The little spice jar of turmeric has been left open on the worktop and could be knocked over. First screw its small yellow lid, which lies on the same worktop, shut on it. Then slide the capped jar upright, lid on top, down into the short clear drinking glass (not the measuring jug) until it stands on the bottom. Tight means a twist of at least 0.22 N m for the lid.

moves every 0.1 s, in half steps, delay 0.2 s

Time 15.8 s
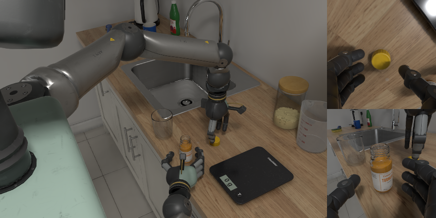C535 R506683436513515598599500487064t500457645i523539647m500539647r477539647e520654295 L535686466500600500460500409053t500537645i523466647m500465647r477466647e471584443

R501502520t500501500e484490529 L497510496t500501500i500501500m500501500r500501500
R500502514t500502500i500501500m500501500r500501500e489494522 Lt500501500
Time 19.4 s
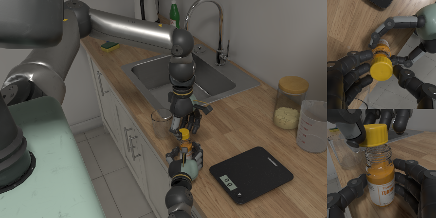C535 R507686444513516598599500487036t500472645i523526647m500525646r477525647e516652302 L507665447500600500439500421034t500526645i523478646m500475647r477480646e438569451

L505500495
L505502495
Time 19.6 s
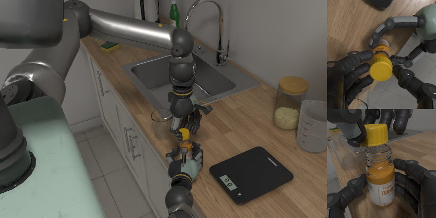C535 R507686444513516598599500487036t500472645i523526647m500525646r477525647e516652302 L507665446500600500439500421033t500526645i523479646m500474647r477481646e439569451

L503504495t500495499m500507498
L501504496
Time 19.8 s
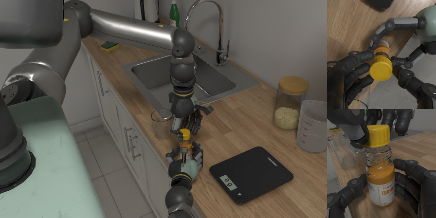C535 R507686444513516598599500487036t500472645i523526647m500525646r477525647e516652302 L508665446500600500439500421034t500526645i523479646m500474647r477481646e439569451

L499504496t500496499i500499500m500506499
hold
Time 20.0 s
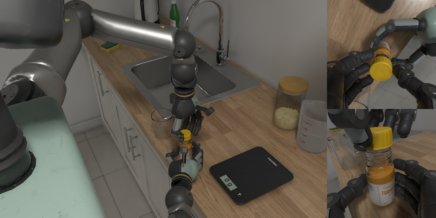C535 R507686444513516598599500487036t500472645i523526647m500525646r477525647e516652302 L508666446500600500439500421034t500526645i523479646m500474647r477481646e440569451

L498502498t500497499r500500501
L498504498
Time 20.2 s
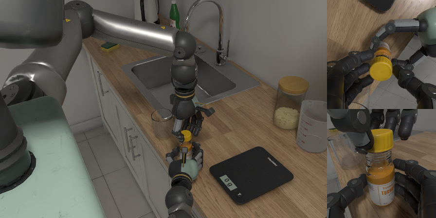C535 R507686444513516598599500487036t500472645i523526647m500525646r477525647e516652302 L508667446500600500439500421034t500526645i523479646m500474647r477481646e440569451

L499506496
L499506496r500500499
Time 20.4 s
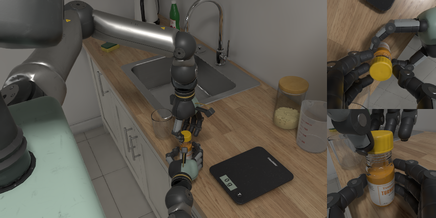C535 R507686444513516598599500487036t500472645i523526647m500525646r477525647e516652302 L508667446500600500439500421034t500526645i523479646m500474647r477480646e440570451

L500508498
L500508498
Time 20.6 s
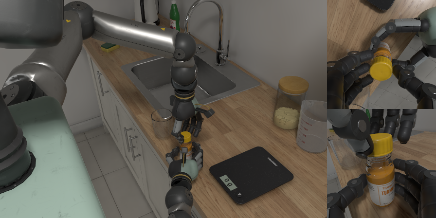C535 R507686444513516598599500487036t500472645i523526647m500525646r477525647e516652302 L508668446500600500439500421034t500526645i523479646m500474647r477480647e440570451

Lm500507498
Lt500495499r500501500
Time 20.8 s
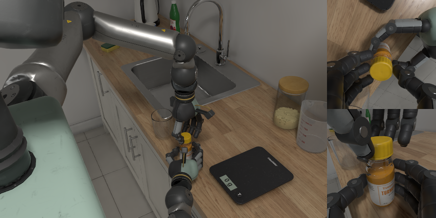C535 R507686444513516598599500487036t500472645i523526647m500525646r477525646e516652302 L508669446500600500439500421034t500527645i523479646m500475647r477480646e441571451

L497498496t500494499i500501500m500507498
Lt500493498m500507498
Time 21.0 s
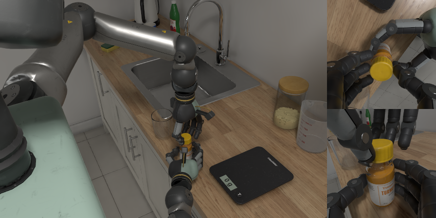C535 R507686444513516598599500487036t500472645i523526647m500525646r477525646e516652302 L508670446500600500439500421034t500527645i523479646m500475647r477480646e441571451

hold
hold
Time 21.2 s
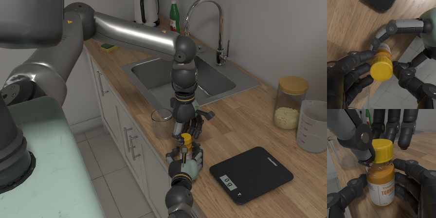C535 R507686444513516598599500487036t500472645i523526647m500525646r477525646e516652302 L508670446500600500439500421034t500527645i523479646m500475647r477481646e440571451

hold
Lt500493499i500501500m500509498r500502500
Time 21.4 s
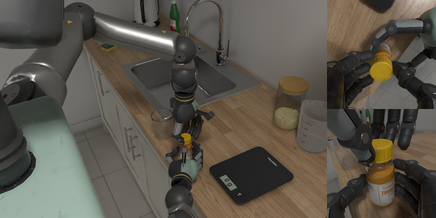C535 R507686444513516598599500487036t500472645i523526647m500525646r477525646e516652302 L508670446500600500439500421034t500526645i523479646m500475647r477481646e440571451

L500500498500504500500t500486496i500504499m500513497r500505499
L500504498500510500500t500478492i500508497m500517495r500509497
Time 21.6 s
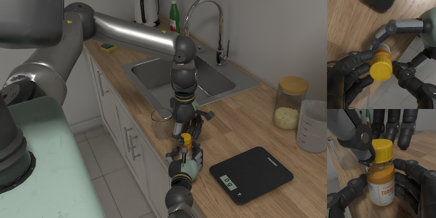C535 R507686444513516598599500487036t500472645i523526647m500525646r477525646e516652302 L508670446500600500439500421034t500526645i523479646m500475647r477481646e440571451

L500506498502518500500i500508497
L498508498502530500500t500478492i500506498m500518495
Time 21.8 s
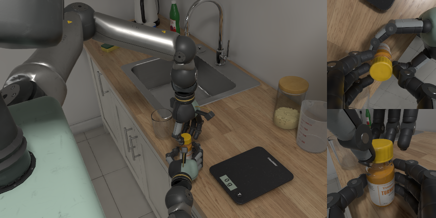C535 R507686444513516598599500487036t500472645i523526647m500525646r477525646e516652302 L508670446500600500438500422033t500526645i523480646m500475647r477482646e441571451

L498506498500550500500m500519494
L500506498500568502500r500508498
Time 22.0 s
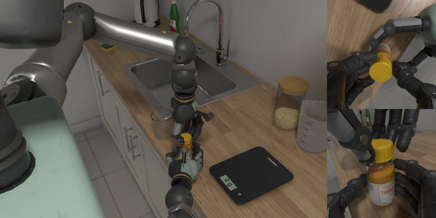C535 R507686444513516598599500487036t500472645i523526647m500525646r477525646e516652302 L508670446500600500433500426032t500524644i523486644m500474647r477483645e441571451

L500506500500578502500
L500506500500588500500
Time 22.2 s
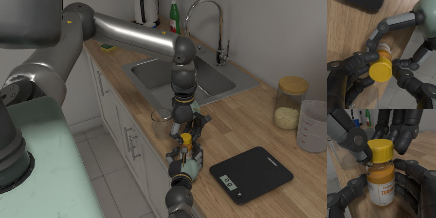C535 R507686444513516598599500487036t500472645i523526647m500525646r477525646e516652302 L508670446500600500417501444032t500524644i523488643m500474647r477483645e441571451

L500504498500592500500
L500504498500592500500
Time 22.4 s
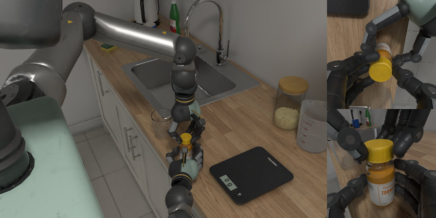C535 R507686444513516598599500487036t500472645i523526647m500526646r477525646e516652302 L508670446500600501404500472032t500524644i523488643m500474647r477483645e441570451

L502506500500592502500
L502504500500592502500
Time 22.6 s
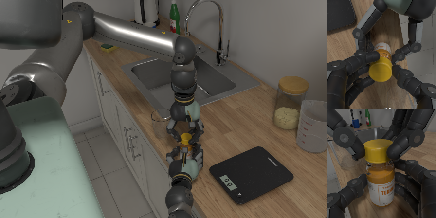C535 R507686444513516598599500487036t500472645i523526647m500526646r477525646e516652302 L508670446500600501400500505032t500524644i523488643m500474647r477483646e441570451

L502504498500594500500
L502504498500592500500
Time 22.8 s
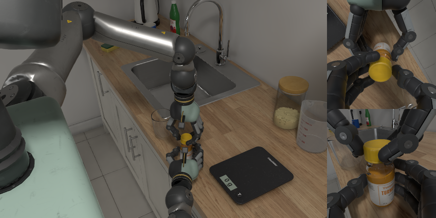C535 R507686444513516598599501486036t500472645i523526647m500526646r477525646e516652302 L508670446500600501408499539032t500524644i523488643m500474647r477483646e441570451

L502504498500592500500
Ri500486496r500488497 L502504498500592500500
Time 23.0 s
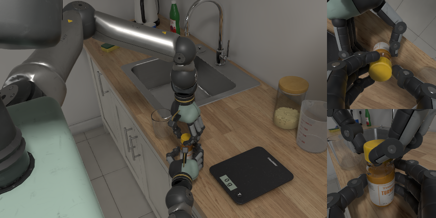C535 R508686444513516598599501486036t500472645i523526647m500526646r477525646e516652302 L508670446500600500426500568032t500524644i523488643m500474647r477483646e441569451

L502504498500594500500
L503504495500590500500
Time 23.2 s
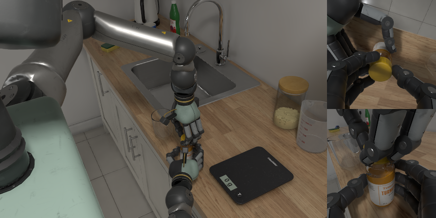C535 R508686444513516598599501486036t500472645i523526647m500526646r477525646e516652302 L508670446500600500453500588032t500524644i523488643m500474647r477483646e441569451

L503504495500590500500
L501502496500592500500
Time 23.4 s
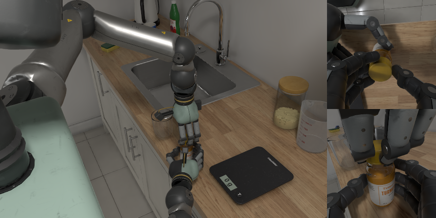C535 R507686444513515598599501486036t500472645i523526647m500526646r477525646e516652302 L508670446500600500486500599032t500524644i523488643m500474647r477483646e441569451

L502502498500594500500
L503504495500594500500
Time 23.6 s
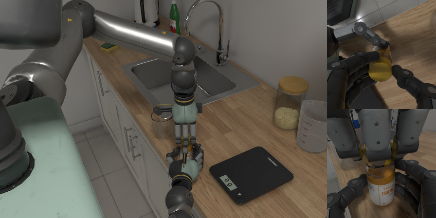C535 R507686443513515598599501486036t500472645i523526647m500526646r477525647e516652302 L508670446500600500519500598032t500524644i523488643m500474647r477483646e441568451

L503504495502592500500
L501502496502592500500
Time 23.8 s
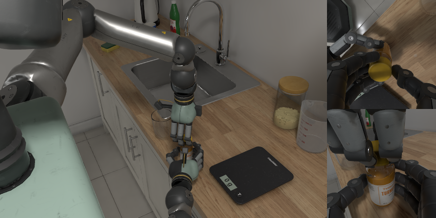C535 R507686443513515598599501486036t500472645i523526647m500526646r477525647e516652302 L508671446500600500552500586032t500524644i523488643m500474647r477483646e441568451

L499502496500590500500
L499504496500574500500
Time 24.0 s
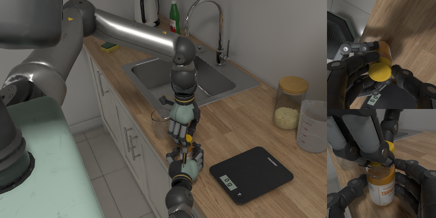C535 R507685443513515598599501486036t500472645i523526647m500526646r477525647e516652302 L508671446500600500572500570032t500523644i523488643m500474647r477483646e442568451

L501502496500554500500
L501502494500544500500
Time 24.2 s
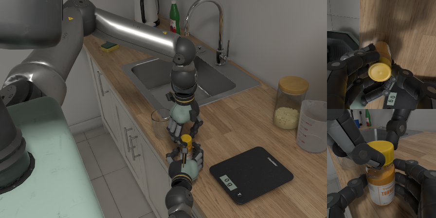C535 R507686443513515598599500487036t500472645i523525646m500526646r477525647e516652302 L508671446500600500593500536032t500523644i523488643m500474647r477483646e442567451

L499504494500542500500
L499502496500542500500
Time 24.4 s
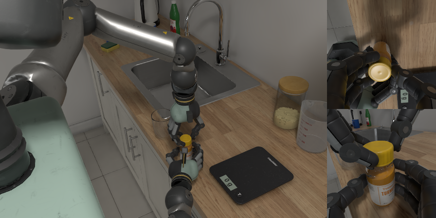C535 R507686443513515598599500487036t500472645i523525646m500526646r477525647e516652302 L508671446500600500598500518032t500523644i523488643m500473647r477483646e442567450

L499502496500542500500
L499504496500542498500
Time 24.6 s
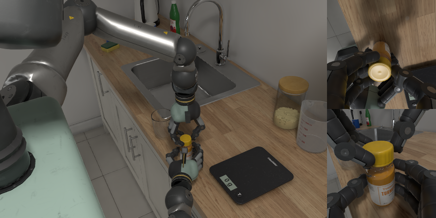C535 R507685443513515598599500487036t500472645i523525646m500526646r477525647e516652302 L508671446499600500600501503032t500523644i523488643m500473647r477483646e443566450

L499504494500542498500t500481493m500521494
L497502494500542500500
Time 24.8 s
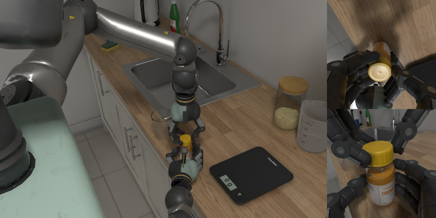C535 R507686444513516598599500487036t500472645i523525646m500526646r477525647e516652302 L508671446499600500599501487032t500523644i523488643m500473647r477483646e443566450

L497502494500544500500
Rt500523492i500488497r500487496 L499504496500544500500
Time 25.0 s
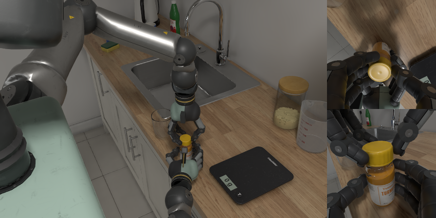C535 R507686444513516598599500487036t500472645i523525646m500526646r477525647e516652302 L508671446500600501596500472032t500523644i523488643m500473647r477483646e443566450

L497504496500542500500
L497504496500542500500
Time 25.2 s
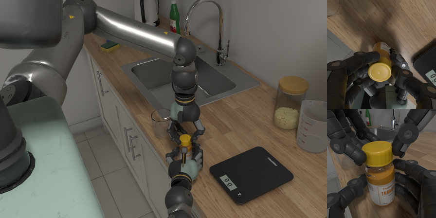C535 R507686444513516598599500487036t500472645i523525646m500525646r477525647e516652302 L508671446500600501590501457032t500523644i523488643m500473647r477483646e443566450

L497502496500542500500
L497502496498534500500
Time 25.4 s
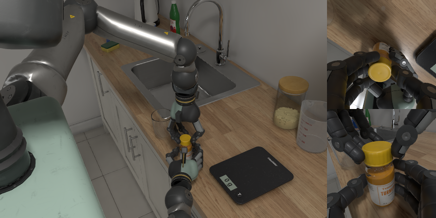C535 R507686444514516598599500486036t500472645i523525646m500525646r477525646e516652302 L508671446500600501583501444032t500523644i523488643m500473647r477483646e443565450

R500498498500500500500 L500498498500492500500
Ri500490497m500489498r500488497
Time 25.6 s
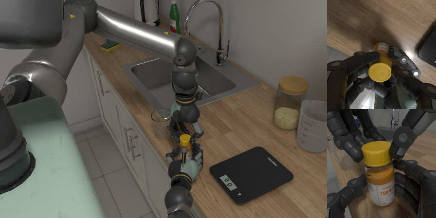C535 R507686444514516598599500486036t500471645i523524646m500525646r477525646e516652302 L508671446499600501576501435032t500523644i523488643m500473647r477483646e443565450

hold
hold
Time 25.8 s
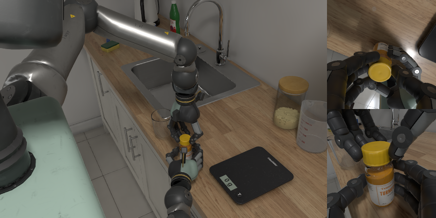C535 R507686444514516598599499485036t500471645i523524646m500525646r477525646e515652302 L508671447499600501577501436032t500523644i523488643m500473647r477483646e443565450

hold
R499498496t500517494i500493498m500492498r500492498
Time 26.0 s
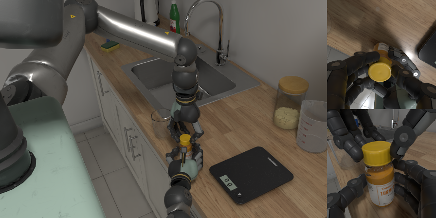C535 R507686444514516598599499486036t500471645i523525646m500525646r477525646e515652302 L508671447499600501578501438032t500523644i523488643m500473647r477483646e443565450

R499498494t500505499i500498500m500498500r500498500 L499496496
Rt500499500i500501500m500501500r500501500
hold
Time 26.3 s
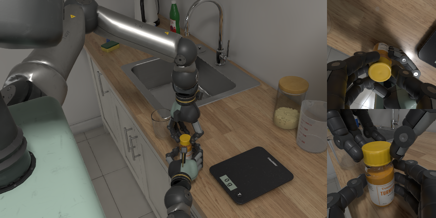C535 R507686444514516598599499486036t500471645i523525646m500525646r477525646e516652302 L508671447499600501578501438032t500523644i523488643m500473647r477483646e443565450

Ri500501500m500501500r500501500
Rt500499500i500501500m500501500r500501500 L498494498e496510503
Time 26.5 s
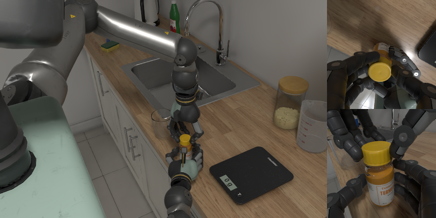C535 R507686443514516598599500486039t500469645i523526647m500526646r477526646e516652302 L508671446499600501578501438032t500523644i523488643m500473647r477483646e443565450

R498496488t500497500i500503500m500503500r500503500 L498482498t500484495i500499501m500520494r500507497e492510503
R496496476t500493500i500508500m500508500r500508500 L499468496t500488496i500497501m500518495r500505498e492500501
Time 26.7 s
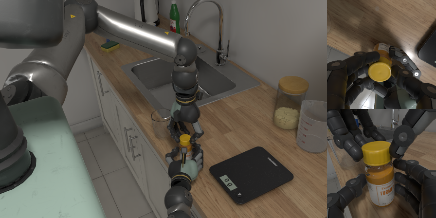C535 R507685443514516598599500486040t500469645i523527647m500527646r477527646e516652302 L508670446499600501578501438032t500523644i523488643m500473647r477483646e443566450

R494494464t500489499i500511500m500511500r500511500 L499448496e493484497
R493490457500500500500t500488499i500513500m500512500r500512500 L497432496e489474496
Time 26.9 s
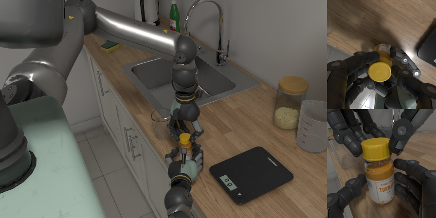C535 R507685442514516598599500486043t500468645i523528647m500528646r477528646e516653301 L508669447499600501578501437032t500523644i523488644m500473647r477482646e442566450

R494484448494500501500t500488499i500513499m500512500r500512500 L498416498e489462492
R491480447486500502500t500489500i500513500m500512500r500512500 L494408503t500486496r500506498
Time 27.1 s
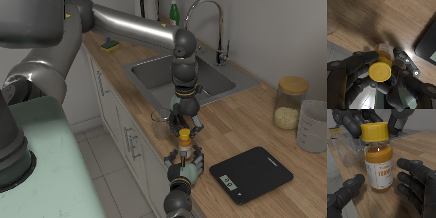C535 R506685437514516598599500486058t500460645i523536647m500536646r477536646e519654296 L508660447500600501578501438032t500524644i523486644m500473647r477482646e440563450

R491476447478500504500t500488500i500512500m500512500r500513500 L485410521500500500500t500484495i500501500m500520494r500507498
R492472449472500504500i500510500m500510500r500510500 L475422543t500482493i500503499m500521493r500508497
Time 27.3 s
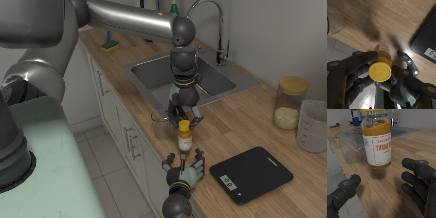C535 R505683431514521597599500486071t500454645i523543646m500543646r477543646e523655290 L508651447500600501578501437032t500524644i523486644m500473647r477482646e438559449

R492468453470500503500i500506500e535484478 L462450563t500481493r500509497e467490499
R493464457470500503500e530484487 L456474576500500500500e467492497
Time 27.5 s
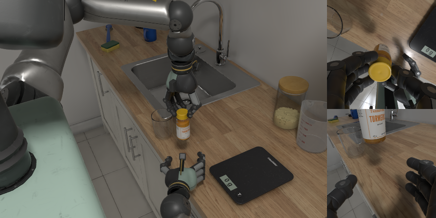C535 R505681427513529595599500486081t500450645i523549647m500548647r477548647e524655288 L506644450500600501578500437032t500524645i523486644m500474647r477482646e436558449

R494466462474500504500e519490493 L452490581e471496499
R495470468478500504500 L454496578500500500500e480500499
